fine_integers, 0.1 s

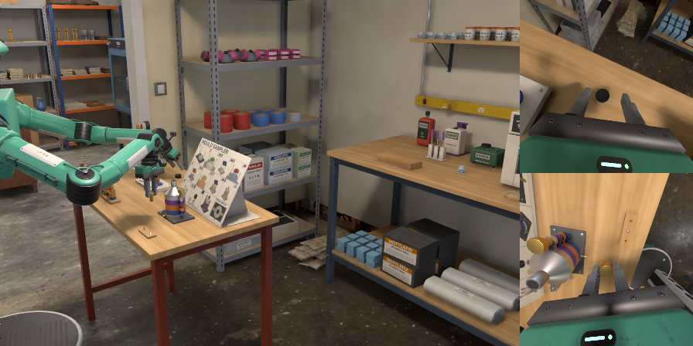R 609 -230 137, -1 0 -100, -83 -56 1, 24. L 837 326 65, 47 27 -84, 49 -87 -1, 58. Base. Camera 331 -2049 788, 36 88 -30, 93 -38 0
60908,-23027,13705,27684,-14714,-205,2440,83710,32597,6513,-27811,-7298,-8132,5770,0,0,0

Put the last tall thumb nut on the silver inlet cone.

64110,-19206,16095,28113,-13857,-218,48,83699,32604,6515,-27813,-7285,-8159,5770,-4,-4,-4
